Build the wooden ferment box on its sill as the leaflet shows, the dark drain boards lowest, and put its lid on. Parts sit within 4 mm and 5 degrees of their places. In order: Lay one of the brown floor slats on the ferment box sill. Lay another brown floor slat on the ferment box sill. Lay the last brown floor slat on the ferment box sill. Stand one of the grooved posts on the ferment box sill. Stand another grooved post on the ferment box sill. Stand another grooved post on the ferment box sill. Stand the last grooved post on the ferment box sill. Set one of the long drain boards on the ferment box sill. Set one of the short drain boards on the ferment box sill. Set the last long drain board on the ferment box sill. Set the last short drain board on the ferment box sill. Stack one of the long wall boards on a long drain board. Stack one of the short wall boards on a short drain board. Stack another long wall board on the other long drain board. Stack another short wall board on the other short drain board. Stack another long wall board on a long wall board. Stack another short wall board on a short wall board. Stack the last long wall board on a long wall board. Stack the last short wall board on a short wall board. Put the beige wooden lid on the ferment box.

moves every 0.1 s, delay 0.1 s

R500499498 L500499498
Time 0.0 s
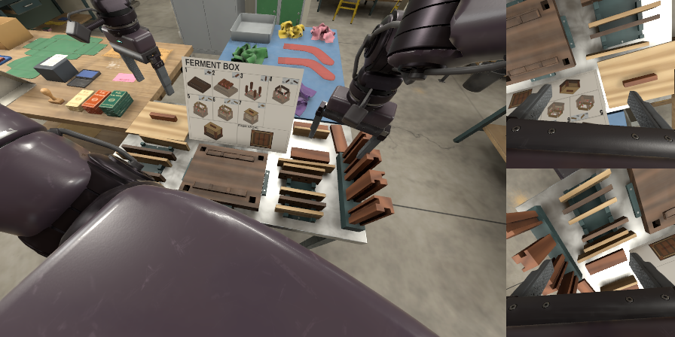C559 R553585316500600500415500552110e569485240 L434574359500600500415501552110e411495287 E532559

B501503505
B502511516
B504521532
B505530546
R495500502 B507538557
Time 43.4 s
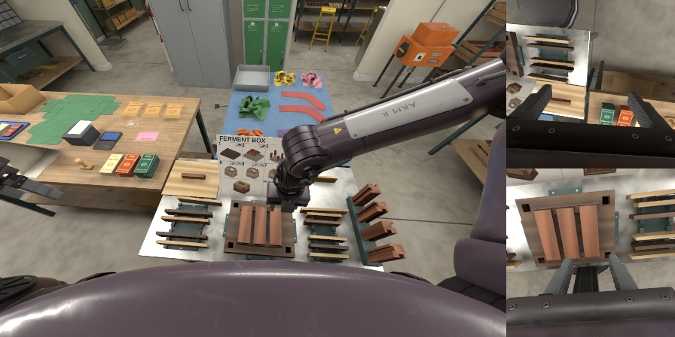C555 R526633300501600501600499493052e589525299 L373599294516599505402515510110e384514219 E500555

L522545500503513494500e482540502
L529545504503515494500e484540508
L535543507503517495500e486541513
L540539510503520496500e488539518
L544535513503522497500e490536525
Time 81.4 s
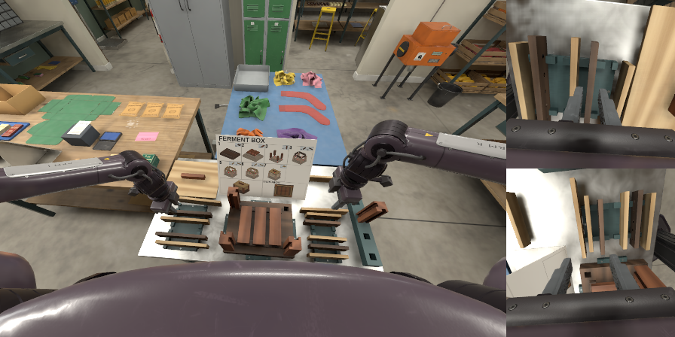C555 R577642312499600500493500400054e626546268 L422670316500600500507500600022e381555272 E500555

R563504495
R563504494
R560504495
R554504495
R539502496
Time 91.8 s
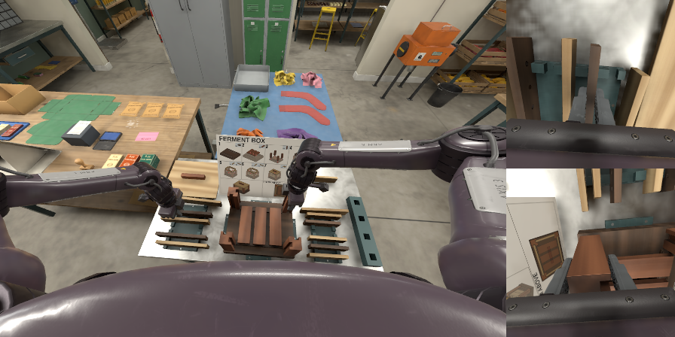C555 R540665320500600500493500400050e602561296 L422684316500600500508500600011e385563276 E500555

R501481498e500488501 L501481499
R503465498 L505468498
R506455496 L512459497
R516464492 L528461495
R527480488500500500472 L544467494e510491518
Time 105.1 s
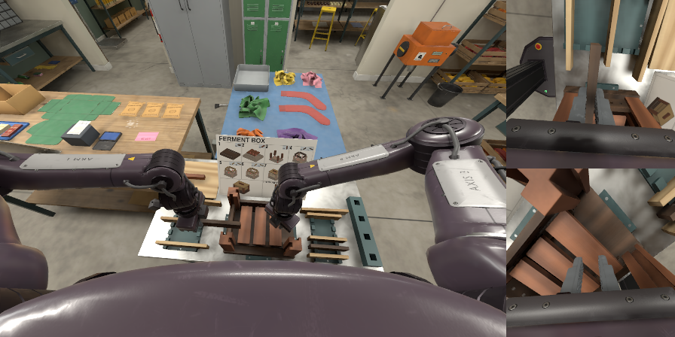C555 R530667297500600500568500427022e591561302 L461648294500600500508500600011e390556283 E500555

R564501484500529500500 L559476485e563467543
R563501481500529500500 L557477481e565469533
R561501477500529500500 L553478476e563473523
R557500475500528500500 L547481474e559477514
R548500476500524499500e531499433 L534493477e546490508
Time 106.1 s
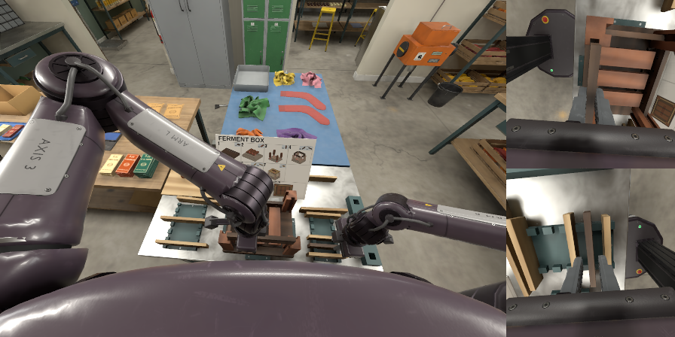C555 R578670281500600500493500400022e632557250 L499640280500600500507500600011e440539309 E500555

R500499499500500500500
R500499497
hold
hold
hold
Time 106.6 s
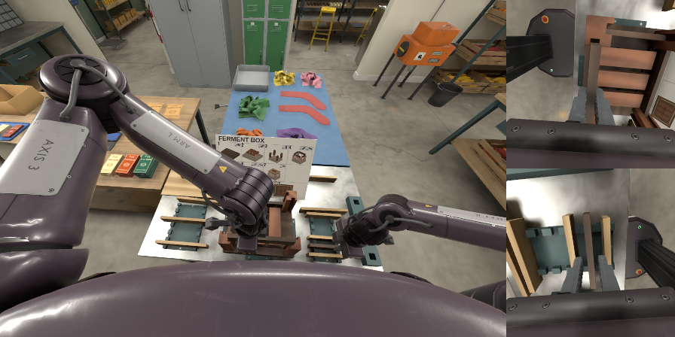C555 R579671281500600500493500400022e632557250 L500640279500600500507500600011e440540309 E500555

hold
hold
R499499499
R497499499 L498499499
hold
L498500499
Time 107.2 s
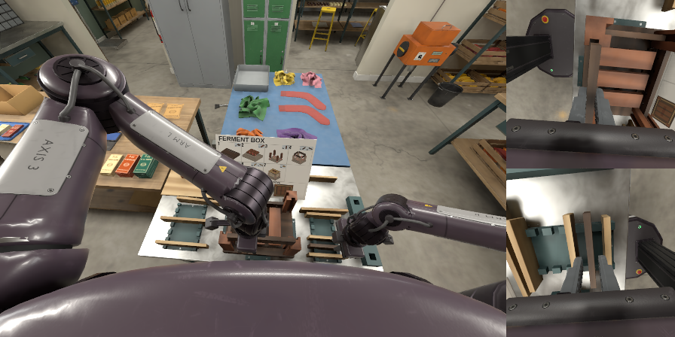C555 R578671281500600500493500400022e632558250 L499640280500600500507500600011e440540309 E500555

hold
hold
R499502499 L499503498
R499505499 L498507498500501500500
R499507499 L497513498
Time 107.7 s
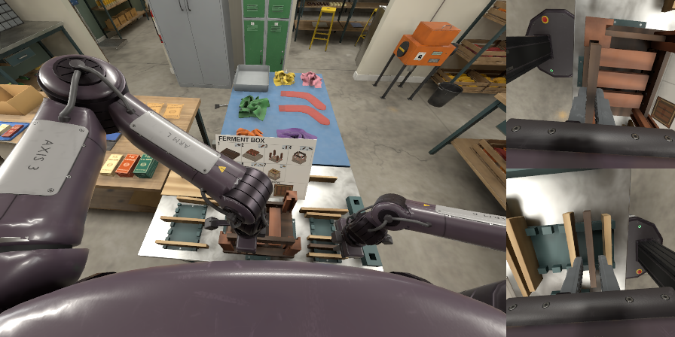C555 R578671281500600500493500400022e632558251 L499641279500600500507500600011e440540309 E500555

R499507500 L498521499500500500500
R499510500 L499531499
R499514499 L499539499
R499516499 L499542499
R499515499 L499542498e510525499
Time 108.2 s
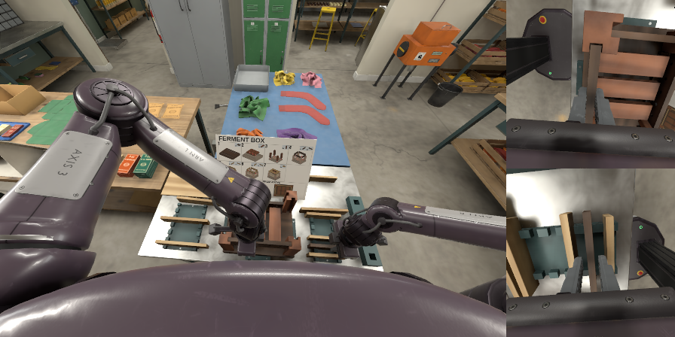C555 R578677281500600500493500400022e631560254 L499655279499600500508500600011e443550310 E500555

R499511499 L499539498e509521499
R499507499e499507500 L499534499
R499506499500501501500e500505499 L498524499
R499506498e500503501 L498514499
R499503500 L499505499
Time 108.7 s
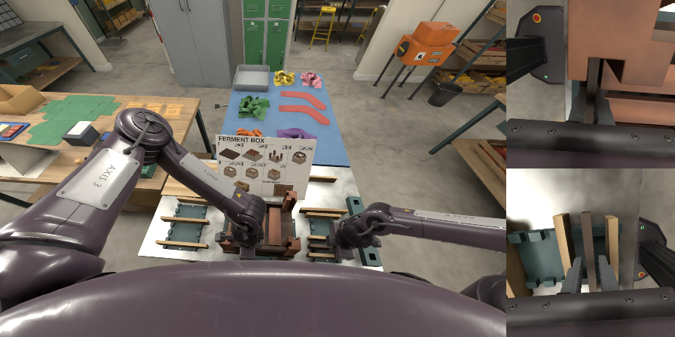C555 R578683281500600500493500400022e629563257 L499676279500600500508500600011e446563309 E500555

L499501499
hold
R499499499500500500478 L499501499500500500510
L499501499500500500508
hold
hold
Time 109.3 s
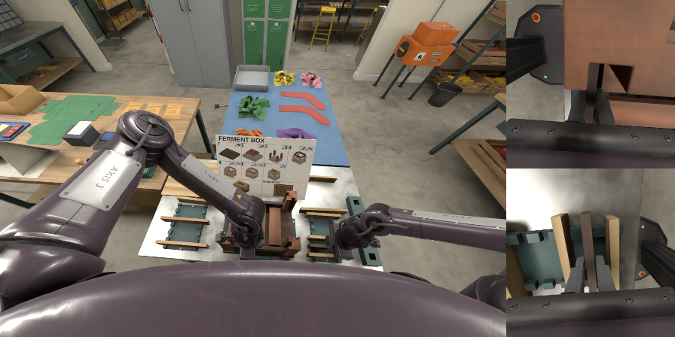C555 R578684281499600500492500400012e629564257 L499677279500600500508500600019e447564309 E500555

hold
hold
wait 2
R499491499 L499491499
R499481500500499499500 L500481499
R498469502500497499500 L499466499
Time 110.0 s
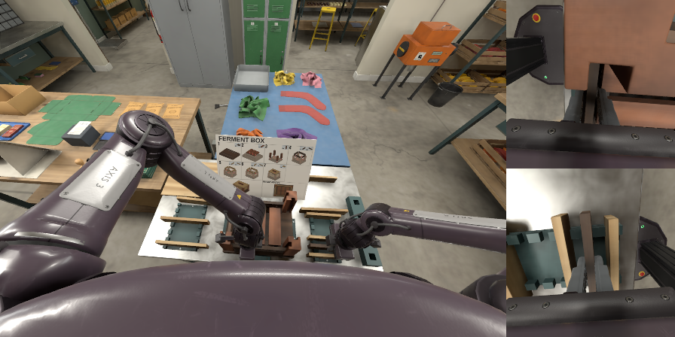C555 R578683281499600500492500400011e630563256 L499676279500600500508500600019e446563309 E500555

R494460507500494500500 L498452500
R487464518500486500500 L496444502
R481472530500478500500 L491444505e481458498
R477476538500473500500e487498539 L481457513
R476477541500471500500e484494542 L472474520500500500503
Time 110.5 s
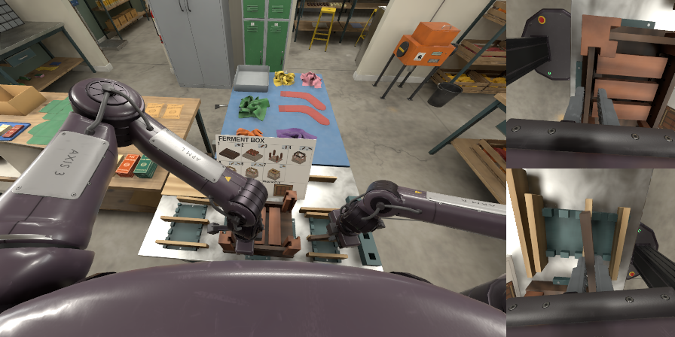C555 R573665289499600500514500401011e629559258 L497650281500600500508500600019e439546310 E500555

R475477537500470500500 L462490527500501500500
R474477531500470500500 L455501533
R474477523501470500500 L452509534
R474477516501470500500 L451514534500501500500
R474477507500470500500 L453518535e460512478
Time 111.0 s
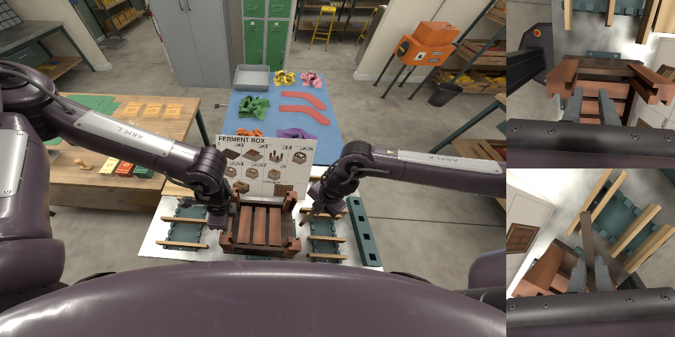C555 R560653308499600500566500425011e621556277 L477646296500600500509500600022e413539301 E500555

R473477499500470500500e481481524 L454521535e464522478
R472478490500470500500e480473522 L454524533500501501500e470525480
R473479483500471500500e481474518 L454525533e476524482
R477482478500476500500e485483513 L454525533501501500500
R482488478500482500500 L456524532501501500500
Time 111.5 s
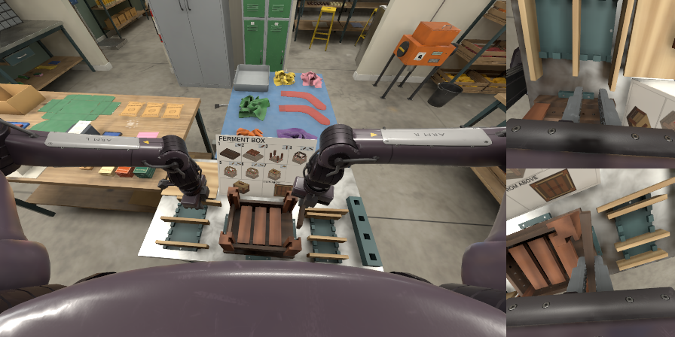C555 R545641306500600500597500474011e611545289 L451658316500600499510501599022e395549289 E500555

R490499486500489500500 L462521529
R497507494500495501500 L468518524501501501500e499515498
R501507498 L480516515
L492513506
L499506501
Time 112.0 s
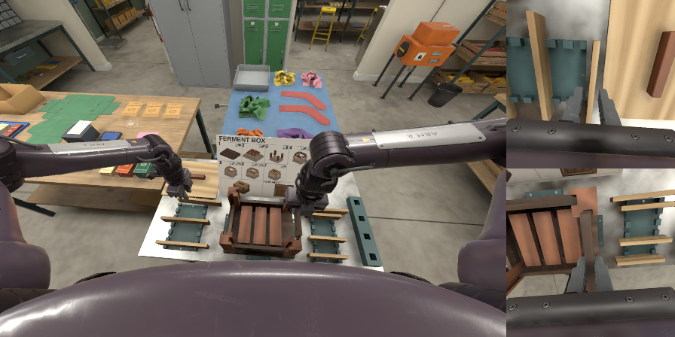C555 R540640300500600500600500493011e608544291 L431670330500600500512500599022e392556285 E500555

R500499498 L500501499
L500499498500500500500
hold
hold
hold
